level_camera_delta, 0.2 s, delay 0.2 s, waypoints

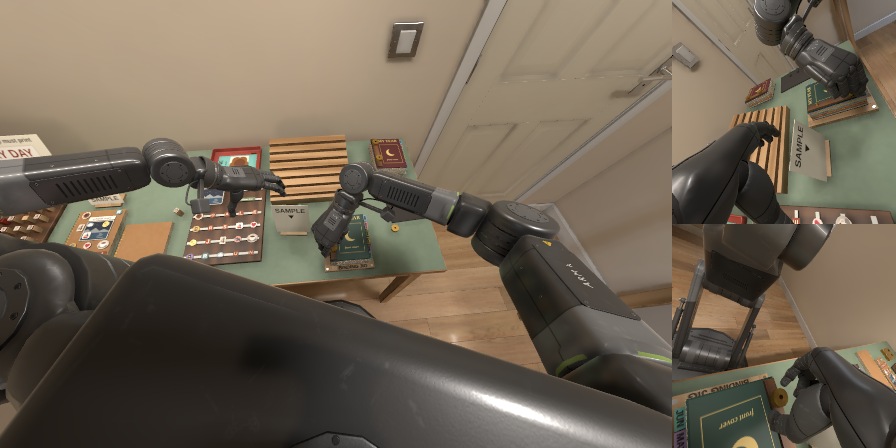R -6 590 241, 0 100 0, -66 0 -75, 21, tips 15 22 124, 15 73 125, 6 43 74, -10 39 65, -21 39 60. L -205 505 330, 1 100 0, -87 1 -49, 96, tips 15 23 116, 22 -117 117, 4 -117 119, -13 -118 115, -28 -113 96. Base. Head 17 62. Camera 669, 0 88 47, 100 0 0

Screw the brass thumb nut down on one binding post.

R500501500500474500492t500504500i500491500m500500500r500501501l500500500 L500500500500500500500t500500500i500500500m500499499r500501501l500499499 B500500500
